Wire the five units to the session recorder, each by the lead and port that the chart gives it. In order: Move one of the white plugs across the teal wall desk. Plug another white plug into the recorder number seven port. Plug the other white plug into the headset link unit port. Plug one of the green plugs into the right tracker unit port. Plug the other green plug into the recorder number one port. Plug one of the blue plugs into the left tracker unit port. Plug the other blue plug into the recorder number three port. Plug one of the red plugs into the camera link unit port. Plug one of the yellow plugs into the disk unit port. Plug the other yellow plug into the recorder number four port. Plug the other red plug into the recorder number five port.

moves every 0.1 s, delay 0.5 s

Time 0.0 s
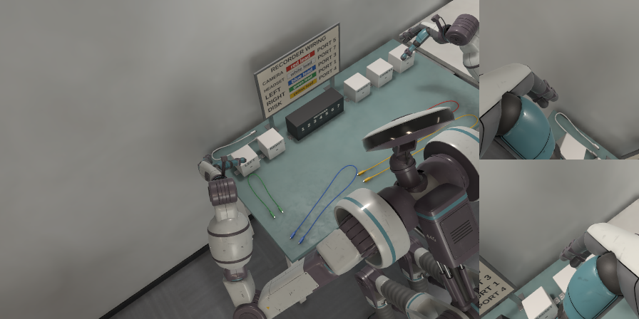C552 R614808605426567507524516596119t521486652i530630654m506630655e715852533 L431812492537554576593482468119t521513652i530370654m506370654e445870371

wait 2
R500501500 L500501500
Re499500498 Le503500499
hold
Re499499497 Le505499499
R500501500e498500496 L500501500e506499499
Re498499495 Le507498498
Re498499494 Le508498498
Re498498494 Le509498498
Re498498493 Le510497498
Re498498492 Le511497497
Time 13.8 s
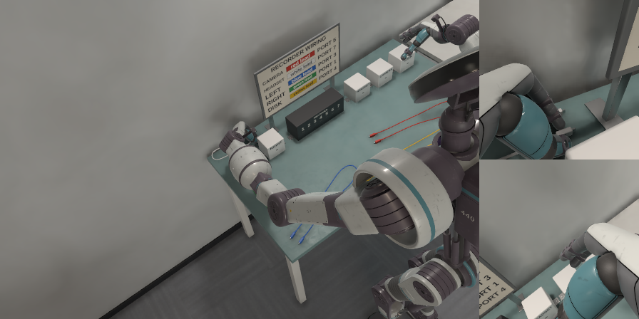C552 R614808605426567507523516596119t521486652i530630654m506630655e702827492 L448883575545586522540502408001t523459654i525429655m509446593e486821440

Lt500482494i502515494m500500496
Lm500500496
Lm500500496
Lm500500496
Lm500500496
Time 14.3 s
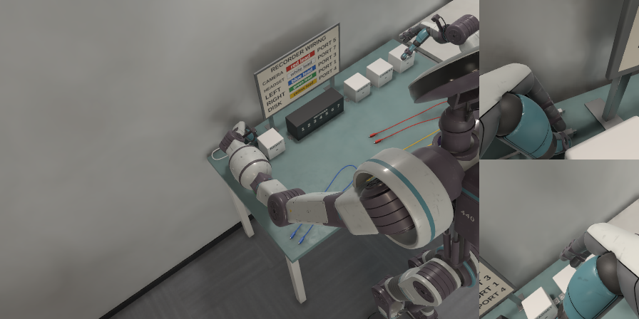C552 R614808605426567507523516596119t521486652i530630654m506630655e702827492 L448883575545586522540503408000t523457654i525432655m509446592e486821440

hold
L500502501m500500496
L500499501
L500492500
L500485500t501486496i502513496m500499498
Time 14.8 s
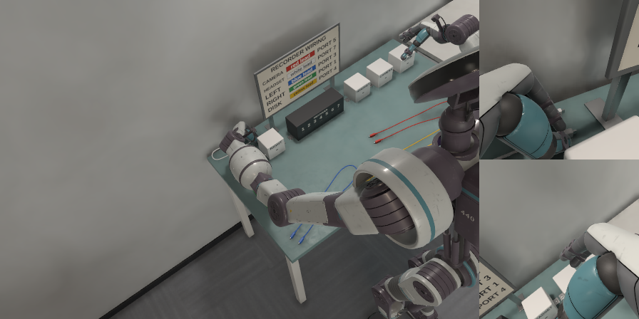C552 R614808605426567507523516596119t521486652i530630654m506630655e702827492 L448883575545586522540503408000t523456653i525432654m509446584e486821440

L499477499t502492498i501508498
L499471498t502494498i501507498m500499499
L498466498t502493498
L498462499t502493498
L497458498501499499500t502491498i501508497
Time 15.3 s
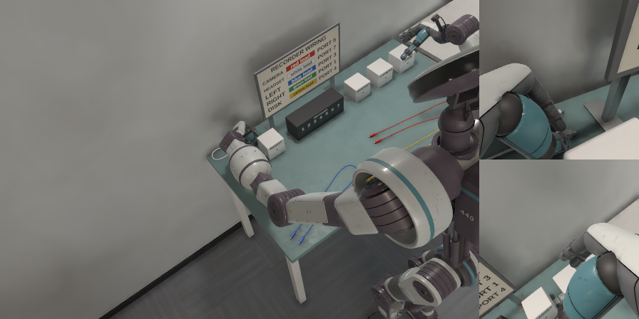C552 R614809605426567507523516596119t521486652i530630654m506630655e702827492 L448882576545586522540503408000t521456653i525432654m509446580e485821440

L498455498501499498500t503489497i502510496
L498453497501499497500t503487496i502511496
L498449498501498497500t503486495i502513495
L499448498501498496500t503485495i502514495
L500448498502498496500t503484495i503515494
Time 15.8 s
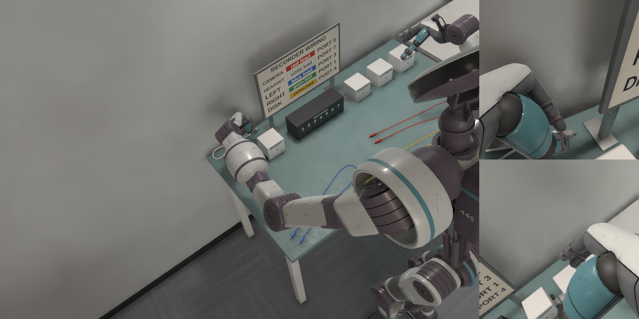C552 R614808605426567507523516596119t521486652i530630654m506630655e702827492 L447865575545587522540503408000t521456653i525432655m509444578e482820436

L500448497502498496500
L500448497502497495500
L499447498502497495500t503487496i501513495
L499448498502498496500t503485496i501514495
L500447498502498496500t503487496i501513495
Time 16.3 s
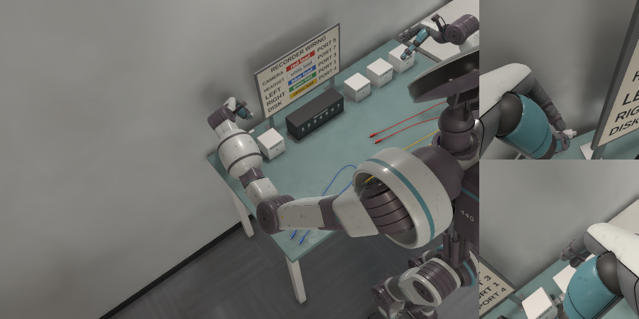C552 R614808605426567507523516596119t521486652i530630654m506630655e702827492 L447839574548584526544503410000t522455653i525432655m509444579e476817433

L500448498501497496500t503492498i501508498
L500447498501497496500t503494498i501507498
L500448497502498495500t503493498
L500448497502498495500t502494498
L499447498502497496500
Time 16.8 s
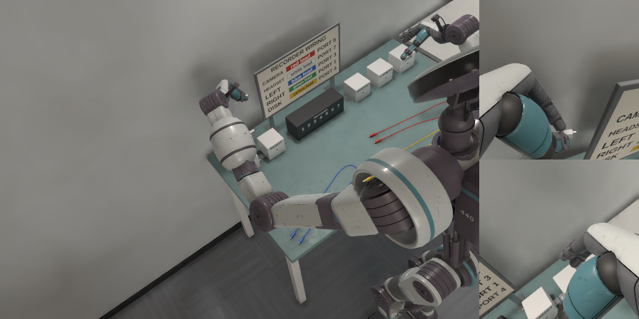C552 R614808605426567507523516596119t521486652i530630654m506630655e702827492 L447810573552579532549504413000t522455653i525432655m509444579e471812433

L499447498502497496500t502493498
L500448498502498496500
L501448498502498496500
L500448498502497496500
L500455498501497497500
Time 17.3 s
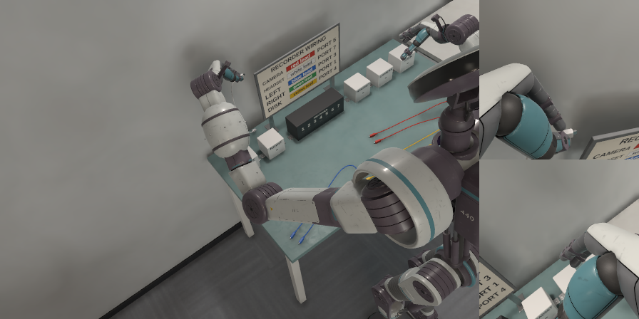C552 R614809605426567507523516596119t521486652i530630654m506630655e702827492 L447781571556574537553502415000t523456653i524431655m509444579e467804438

L500462498501498498500
L500474499501499498500
L499484500
L499493500
hold
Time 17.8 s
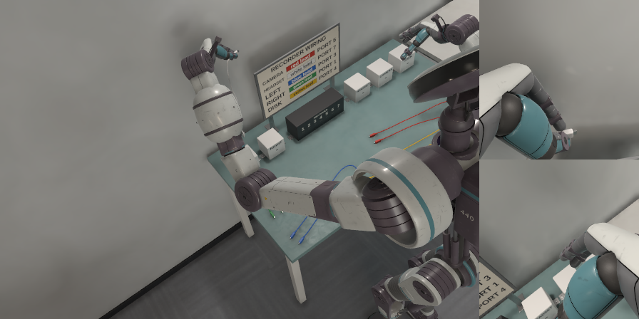C552 R614809605426567507523516596119t521486652i530630654m506630655e702827492 L447752570559568543558501419000t523456653i524431655m509444579e463793444

hold
hold
hold
hold
hold
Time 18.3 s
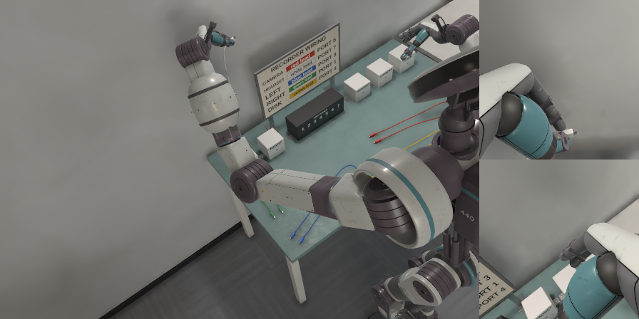C552 R614809605426567507523516596119t521486652i530630654m506630655e702827492 L447739570560566545560500420000t523456653i524431655m509444579e461786448

hold
hold
hold
hold
hold
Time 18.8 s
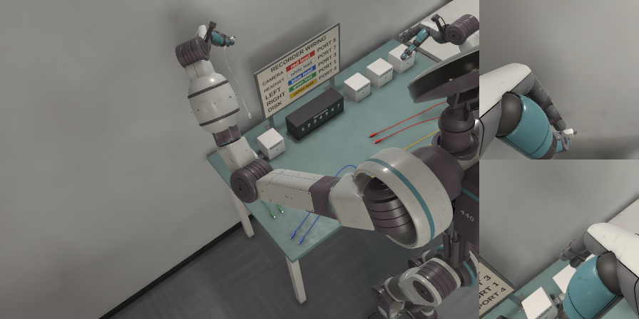C552 R614809605426567507523516596119t521486652i530630654m506630655e702827492 L447739570560566545560501420000t523456653i524431655m509444579e461786447

hold
hold
hold
hold
hold
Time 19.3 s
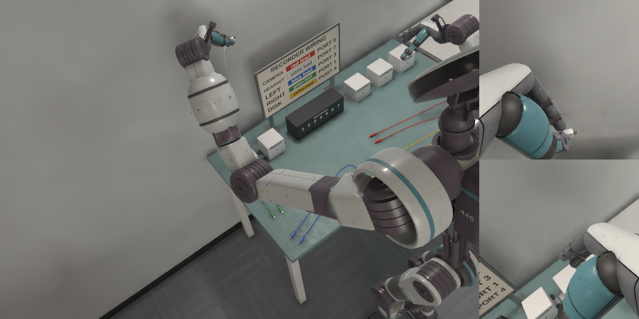C552 R614809605426567507523516596119t521486652i530630654m506630655e702827492 L447739570560566545560501420000t523456653i524431655m509444579e461786447

hold
hold
hold
L503500498500499500500
L506501495
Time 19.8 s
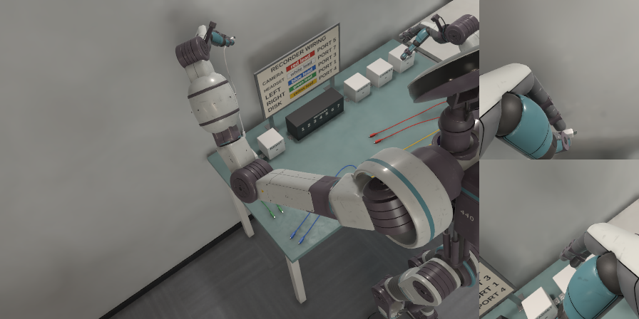C552 R614809605426567507523516596119t521486652i530630654m506630655e702827492 L447739570560566545560501420000t523456653i524431655m509444579e461786447

L510502490
L515502486
L520502481500500499500
L525503477i501508497
L530504472500499500500
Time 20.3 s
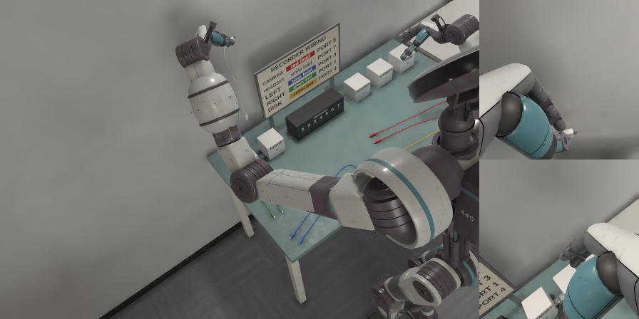C552 R614809605426567507523516596119t521486652i530630654m506630655e702827492 L447739569560566546560501420000t523456653i524431655m509444579e461786447

L534505469t502491498i501509497
L536505467t502489497i502511496
L537506467499500499500t502487496i502513495
L535508469t503486496i503514495
L533511471499500499500t503484495i503516494
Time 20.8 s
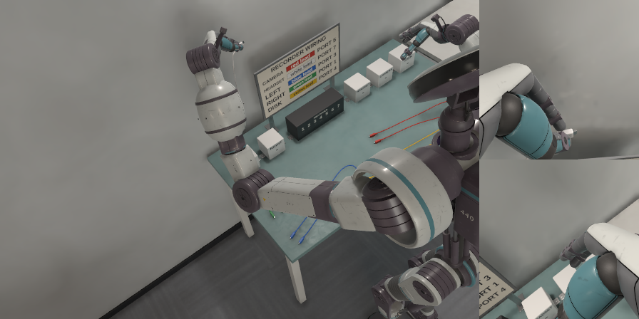C552 R614809605426567507523516596119t521486652i530630654m506630655e702827492 L456741561560565547561501421000t523456653i525432655m509444579e462794441

L530515473
L527519476
L522523480
L519526484
L515529489t502487496i501513495
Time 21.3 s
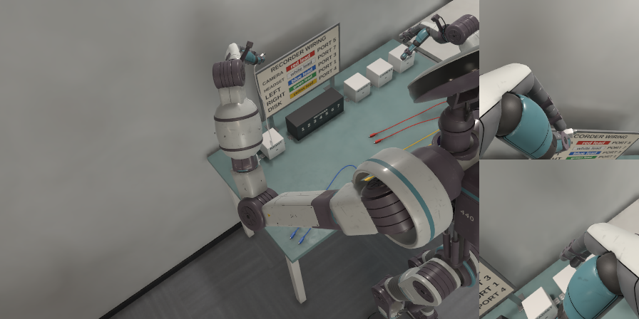C552 R614809605426567507523516596119t521486652i530630654m506630655e702827492 L475744544558565548563501423000t523456653i525432655m509444579e464805431

L512531493500500500500t502492498i501508497
L509532496t502494498i501507498
L509531499
L510530503
L512530506
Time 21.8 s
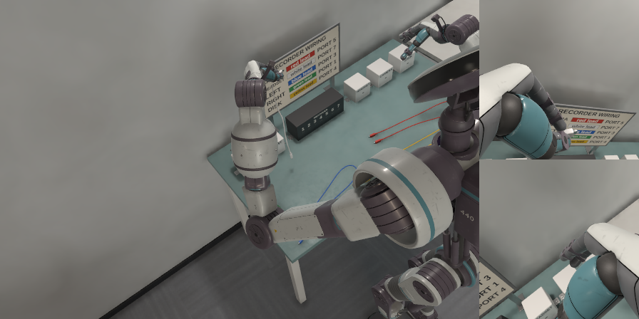C552 R614809605426567507523516596119t521486652i530630654m506630655e702827492 L488755532558565548563500423000t523455653i525432655m509444579e469817419

L516531509
L519530511
L523530514
L527530515499499500500
L530532516499498500500
